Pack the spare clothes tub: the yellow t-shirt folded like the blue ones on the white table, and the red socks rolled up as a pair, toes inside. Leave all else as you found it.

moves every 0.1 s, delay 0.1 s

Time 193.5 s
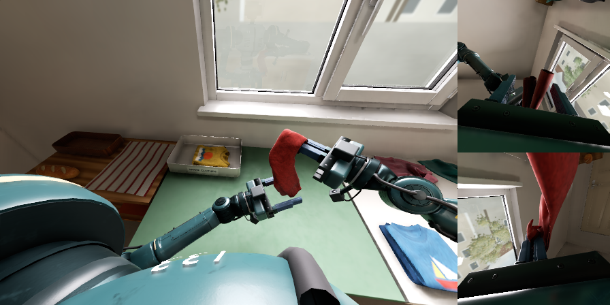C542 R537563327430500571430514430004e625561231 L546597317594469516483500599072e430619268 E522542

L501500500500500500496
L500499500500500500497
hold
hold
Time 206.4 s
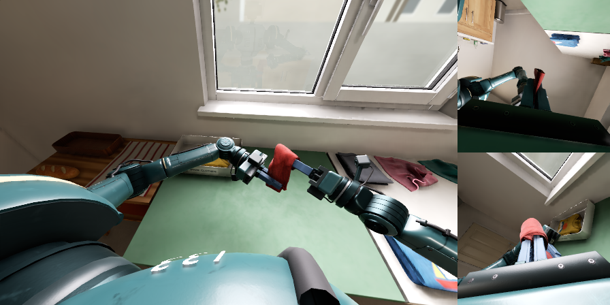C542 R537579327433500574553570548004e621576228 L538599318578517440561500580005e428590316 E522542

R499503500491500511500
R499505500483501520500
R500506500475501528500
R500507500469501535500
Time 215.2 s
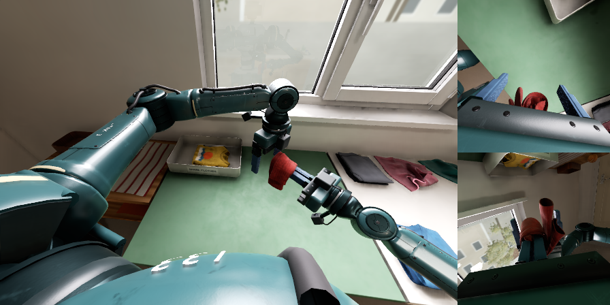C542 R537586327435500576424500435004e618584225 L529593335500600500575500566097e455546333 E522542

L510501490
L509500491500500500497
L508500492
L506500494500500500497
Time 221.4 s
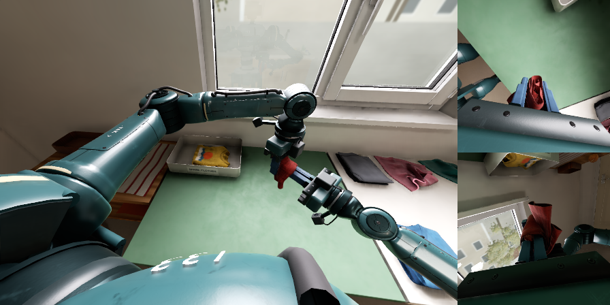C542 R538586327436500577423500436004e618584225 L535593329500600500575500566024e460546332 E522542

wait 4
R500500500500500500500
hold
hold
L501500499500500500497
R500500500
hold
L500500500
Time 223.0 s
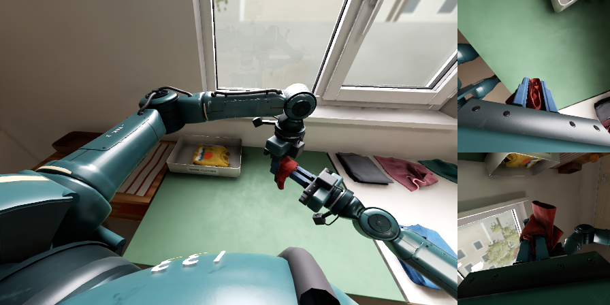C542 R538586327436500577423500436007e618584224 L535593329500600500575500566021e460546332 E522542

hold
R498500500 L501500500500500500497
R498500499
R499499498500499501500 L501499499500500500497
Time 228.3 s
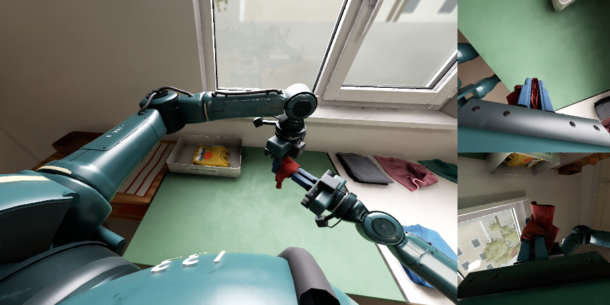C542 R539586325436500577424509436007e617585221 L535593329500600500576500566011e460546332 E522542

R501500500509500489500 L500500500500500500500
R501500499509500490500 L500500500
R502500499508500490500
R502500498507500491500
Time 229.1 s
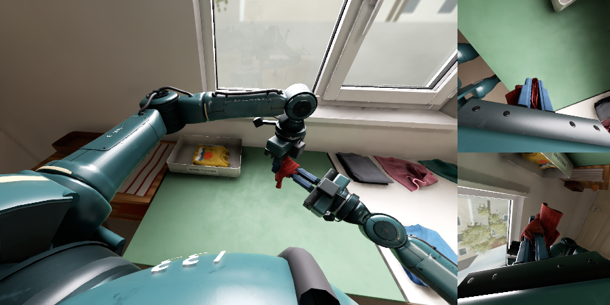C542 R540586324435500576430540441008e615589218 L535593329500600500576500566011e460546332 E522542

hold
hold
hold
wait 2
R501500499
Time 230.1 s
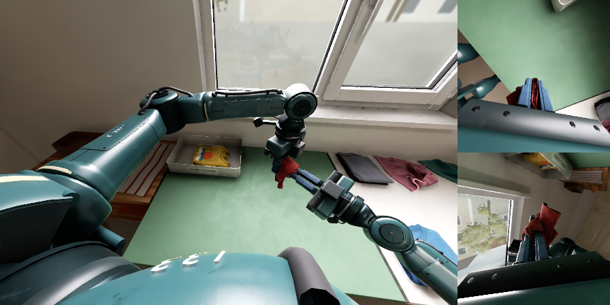C542 R541586322435500576430540441008e615589216 L535593329500600500576500566011e460546332 E522542

R504500496
R504500495
R505500495
R505500495
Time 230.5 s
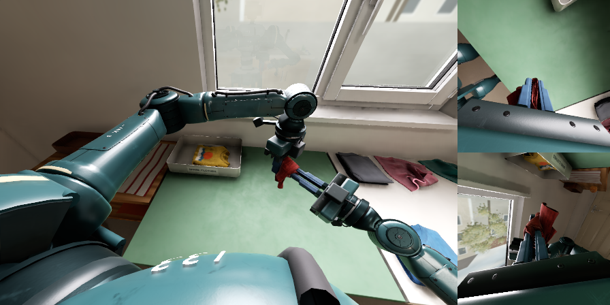C542 R543586320435500576430540441008e615590212 L535593329500600500576500566011e460546332 E522542

R505501494
R505500493
R506500493
R506500493
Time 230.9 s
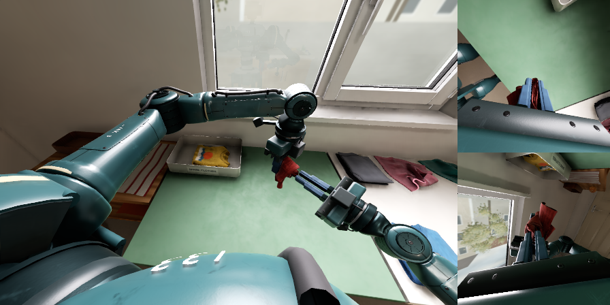C542 R545586317435500576430540441008e614591208 L535593329500600500576500566011e460546332 E522542

R506500493
R506500492
R506500493
hold
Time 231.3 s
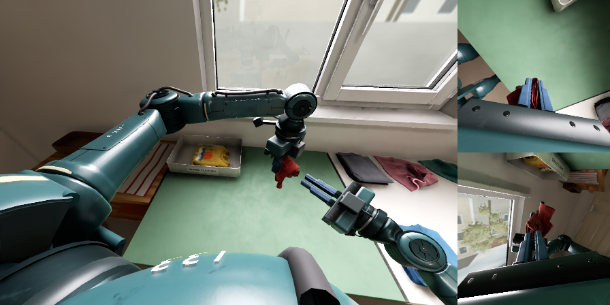C542 R548586314435500576430540441008e613591204 L535593329500600500576500566011e460546332 E522542

R501500499
hold
hold
R501499500500501500503 L494500506501499499500
R503497500500501500506 L488500512502497499500
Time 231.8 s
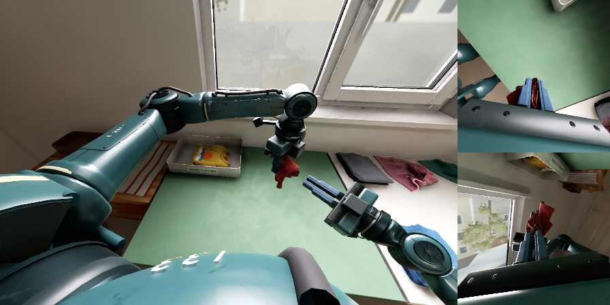C542 R548586314435500576430540441008e613591203 L535593329500600500576500566011e460546332 E522542

R503496499500501500500 L483500515503497499500
R504496499500501500503 L482499516504497498500
R504496499500502500500 L481499517504496498500
R504495499500502500504 L479500519504495498500
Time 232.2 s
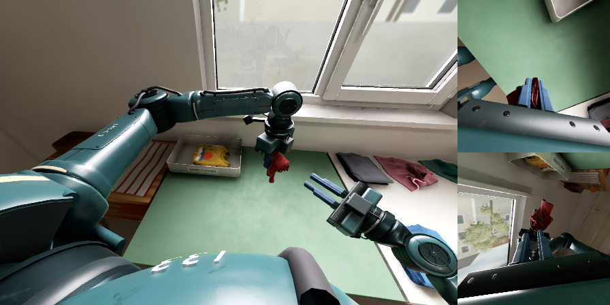C542 R550585313437500577429540442017e614590202 L528593335502600504573495568011e452547333 E522542

R505495499 L477500521504495498500
R505494499500502500504 L476500523504495498500
R506494499 L474500523505495498500e471497498
R506494499500502500505 L473500524505495497500
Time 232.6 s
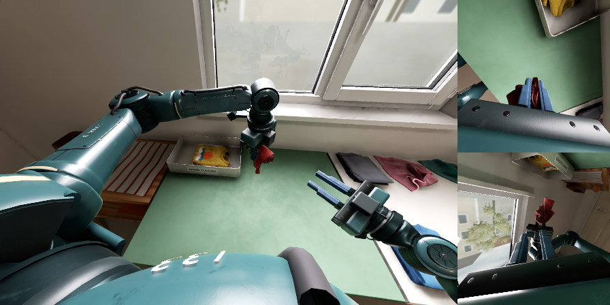C542 R552583313439500579428540444025e616587201 L519593344505599511567489573011e441547333 E522542

R506494499500502500500 L472499526505494497500
R506493499501502500504 L471499527506494497500
R507493499500502500500 L470499528506494497500
R507494499500502500505 L469500528506494497500
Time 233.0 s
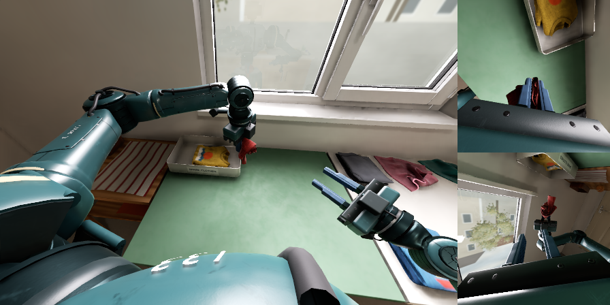C542 R555580312441500581426541446034e618584199 L507593355508598519560480577011e428547331 E522542

R507493499500503500500 L468500529506493497500
R506493498500503500506 L467500530507493497500e473499490
R507492498500502500500 L467499531507493497500e476498490
R507492499500502500505 L467499530506493497500e478499490
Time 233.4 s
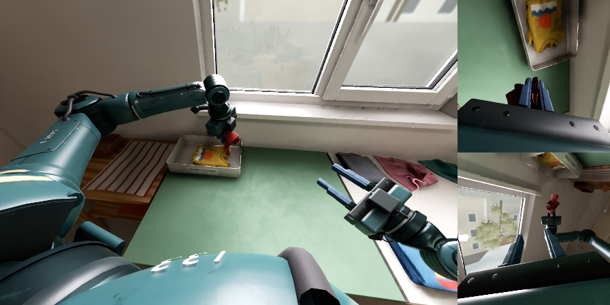C542 R558577312444500583424540449045e620579198 L493593368510595529551470580011e416547327 E522542

R507493499500503500500 L467499530506493497504
R507493499500503500505 L467499530507493497500
R507493498500502500500 L467499531507493497500
R507493498500502500504 L468500530506493497500
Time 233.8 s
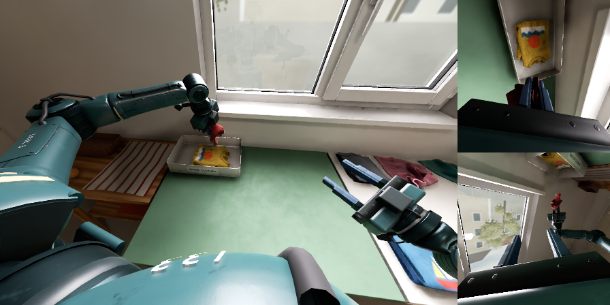C542 R561574311448500585422540452055e622573197 L479592381511592538542461582011e407548323 E522542

R507493499500502500500 L468500529506493497500
R507493499500502500505 L468499528507494497500
R507493499501503500500 L469499528507494497500
R506493499501503500504 L470499528506494497500e491497494
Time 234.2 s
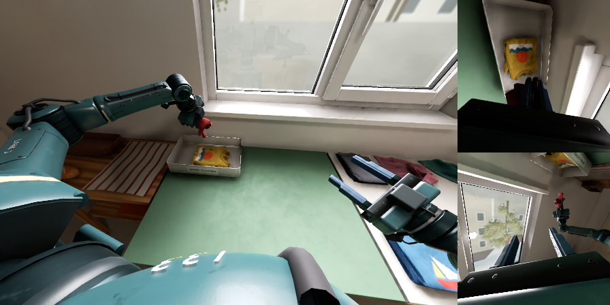C542 R564571311450500587421540454064e623569195 L465592394511587548532452582011e401549319 E522542

R506493499500502500500 L472500526506494497500e494497496
R506494499500502500504 L473499525506494497500
R505494499500502500500 L474499523505494497500
R505494499500502500503 L475499523505495497500
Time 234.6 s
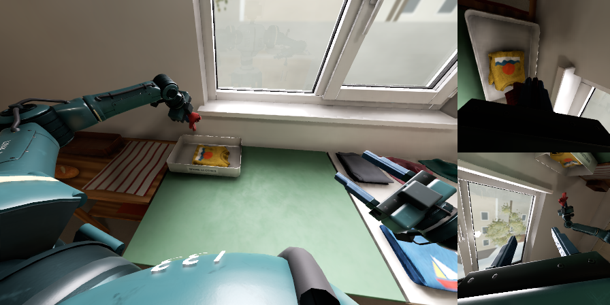C542 R567567310453500588419541457072e625564194 L452591406510582556522443579011e398548317 E522542

R505495499 L477499522505495498500
R505496499500501500503 L478500520505495498500
R505496499 L480500518504496498500
R504495499500502500500 L481500517504496498500
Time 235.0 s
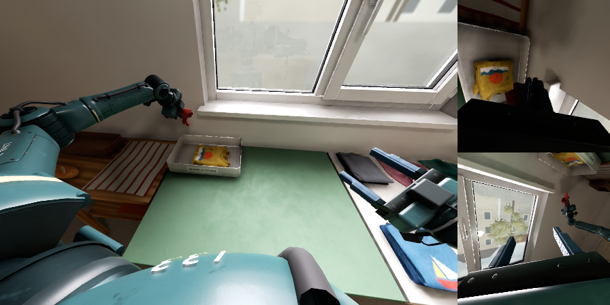C542 R569565310455500590418541459078e625561193 L442591415509578562514438577011e398549317 E522542

R503496499 L484499515504496498500
R503496499 L486499513503497499500
L492500507
R501500500500501500503 L498500502
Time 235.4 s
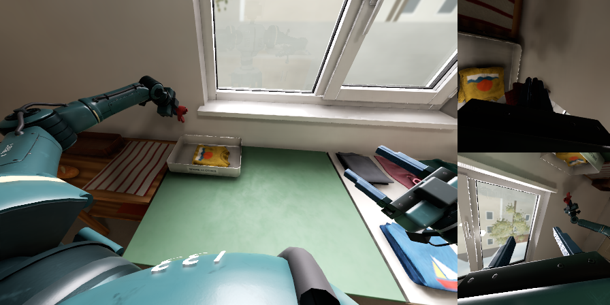C542 R570563309457500590418541461078e626558192 L435591422507575566509434574011e399550317 E522542

hold
hold
hold
hold
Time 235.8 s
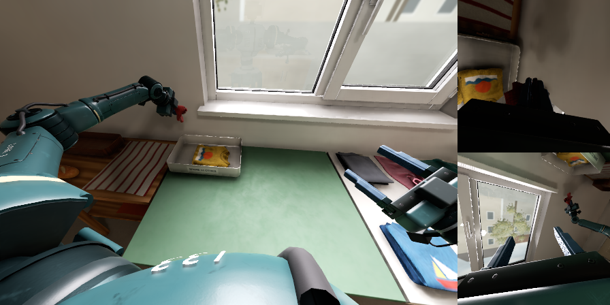C542 R570563309458500591417541461081e626557192 L434591422507575566509434574011e399550317 E522542

hold
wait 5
R500501500 L500501500
R500506500e499510499 L500506500e499504500
R500513500e499517499 L500513500e499511500
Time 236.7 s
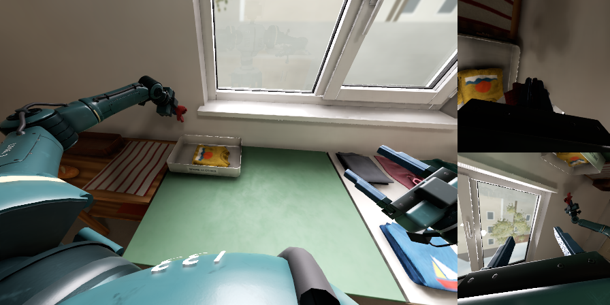C542 R570564309458500591417541461081e626557192 L434591422507575566509434574011e399550317 E522542

R500519500e500520500 L500519501e500519500
R500523500e500523500 L500523501e500523500
R500527500e498529499 L500527500e500525499
R501525500e498527499 L500524500e499522499
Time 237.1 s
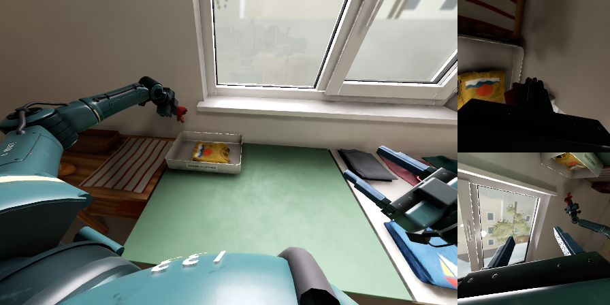C542 R570564309458500591417541461081e625559192 L434592422507575566509434574011e399550317 E522542

R500523500e499524499 L500523500e499521500
R500521500e500522500 L500522500e499521500
R500521500e500520500 L500521500e499522499
R500520500e500519500 L500519500e499521499
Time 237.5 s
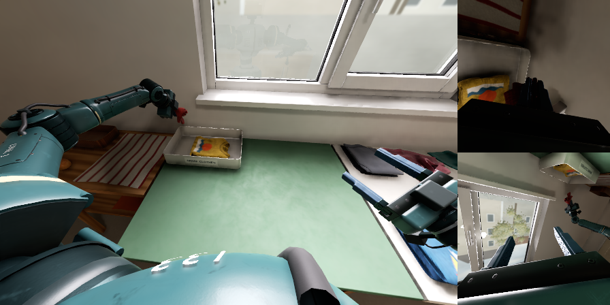C542 R570565309458500591417540461081e625561191 L434593422507575566509434574011e399550317 E522542

R500518500e500518500 L500518500e500519500
R500518500e500518500 L500518501e500518500
R500518500e500517500 L500518500e499518500
R500518500e500518500 L500518500e499518499
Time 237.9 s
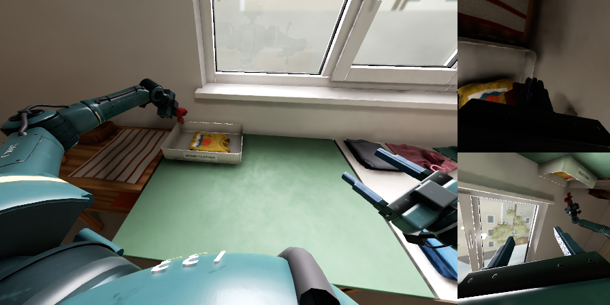C542 R570566309458500591417541461081e625561191 L434593422507575566509434574011e399551317 E522542

R500518500e500518500 L500518500e499518499
R500518500e500517500 L500517500e499518500
R500515500e501514500 L500514500e499517500
R500509500e502509501 L500510500e499514500
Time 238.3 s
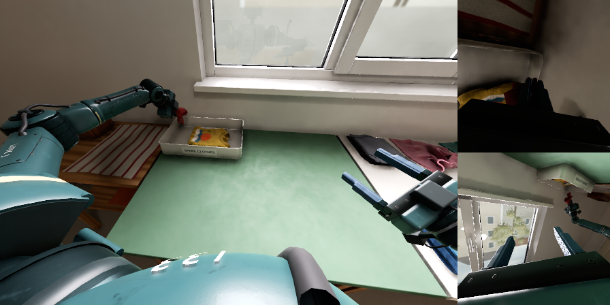C542 R570566309458500591417541461081e625561191 L434593422507575566509433574011e399551317 E522542

Re502503500
Re501500499
Re500500500
R500502500e500501499
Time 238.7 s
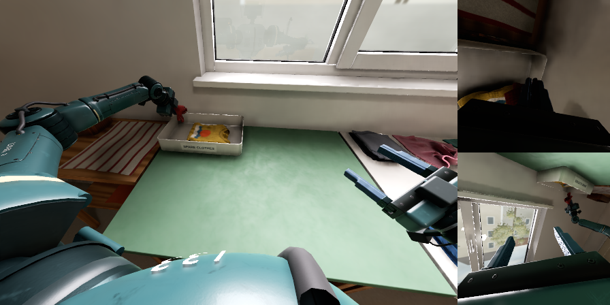C542 R570563309458500591417541461081e626558192 L434591422507575566509434574011e399550317 E522542

hold
hold
R500500500
L500501501
L500503503501499499500
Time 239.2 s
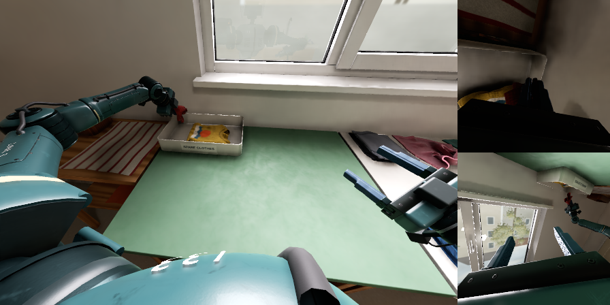C542 R570564309458500591417541461081e625559192 L434591422507575566509434574011e399550317 E522542

L500507506501497499500
L499510509500497500500
L500513510500497500500
L500514511501496500500
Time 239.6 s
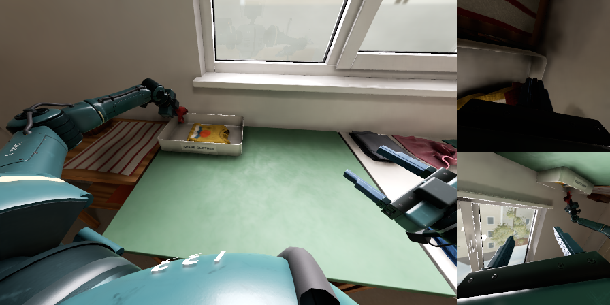C542 R570564309458500591417541461081e625559192 L434594425506574566507433574011e402551319 E522542

L500515512501496500500
L500514513500496500500
L500515512500496500500
L500514511501496499500
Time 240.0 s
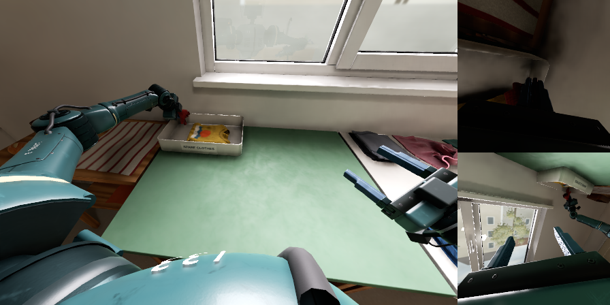C542 R570564309458500591417541461081e625559192 L434601431502574567502433574011e410554323 E522542

L499512511501496499500
L499510509500497500500
L500509507500497500500
L500505504
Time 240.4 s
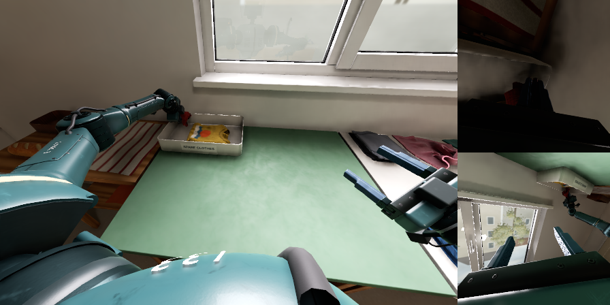C542 R570564309458500591417541461081e625559192 L434606435499574567498433574011e415556325 E522542

hold
hold
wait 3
L500502500
L500505499
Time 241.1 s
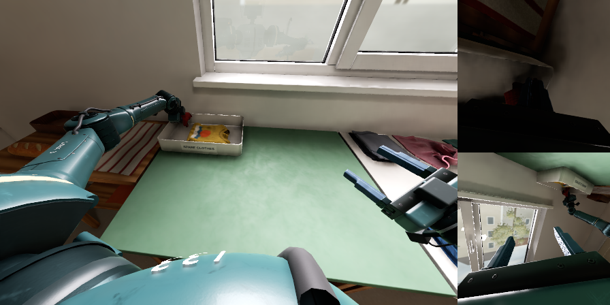C542 R570564309458500591417541461081e625559192 L434607436498574567497433574011e417557326 E522542

L500506499
L500505499
L500505498
L500506498500501501500
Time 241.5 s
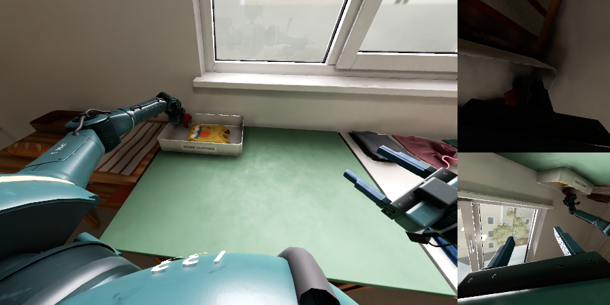C542 R570564309458500591417541461081e625559192 L434610435498574567497433574011e416558326 E522542

L500506498
L500505497
L500505497
L500505497
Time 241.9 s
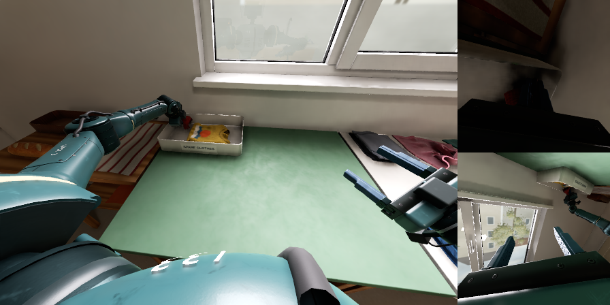C542 R570564309458500591417541461081e625559192 L434612434498574567498433574011e416559325 E522542

L501505497
L500504496
L500504496
L500504496
